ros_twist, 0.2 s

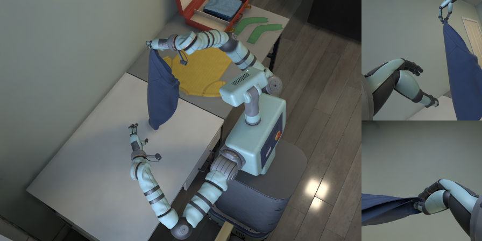R 541 22 775, 65 -29 -71, 69 62 38, 0, tips 15 34 104, 18 46 106, 4 43 104. L 458 296 523, 30 -76 -58, -75 19 -64, 71, tips 13 2 105, 18 -81 105, 3 -81 105. Base. Camera -186 842 1955, 31 -41 -86, -85 -53 -6

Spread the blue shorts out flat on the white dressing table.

right_twist: {linear: {x: 0.032, y: 0.010, z: 0.002}, angular: {x: -0.40, y: 0.11, z: -0.11}}
right_gripper: {position: 0.000}
right_thumb: {thumb_x: -0.004, thumb_y: 0.005, thumb_z: -0.003}
right_index: {index_x: 0.000, index_y: 0.000, index_z: 0.000}
right_middle: {middle_x: 0.000, middle_y: 0.000, middle_z: 0.000}
left_twist: {linear: {x: 0.000, y: 0.000, z: 0.000}, angular: {x: 0.00, y: 0.00, z: 0.00}}
left_gripper: {position: 0.071}
left_thumb: {thumb_x: 0.000, thumb_y: 0.000, thumb_z: 0.000}
left_index: {index_x: 0.000, index_y: 0.000, index_z: 0.000}
left_middle: {middle_x: 0.000, middle_y: 0.000, middle_z: 0.000}
cmd_vel: {linear: {x: 0.000, y: 0.000}, angular: {z: 0.00}}
